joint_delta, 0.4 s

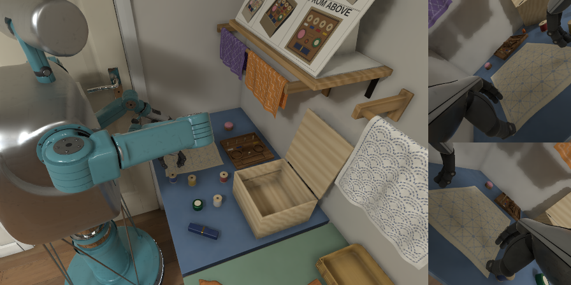R joints 92 1 -123 117 -138 94 -37, 367 -10 41, 2 0 -100, 97 -24 2, 38, tips 15 20 125, 21 73 125, 4 73 125. L joints 3 13 -9 129 12 -81 3, 420 191 44, 4 -1 -100, -97 25 -4, 57, tips 15 -10 125, 21 -81 125, 4 -82 125. Torso joints 277. Base. Camera 119 -704 807, 41 63 -67, 85 -53 2

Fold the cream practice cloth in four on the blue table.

R479497488475492485502501t500499500i500500500m500500500 L497501493468497516495485t500492500i500508500m500509500 B500500500
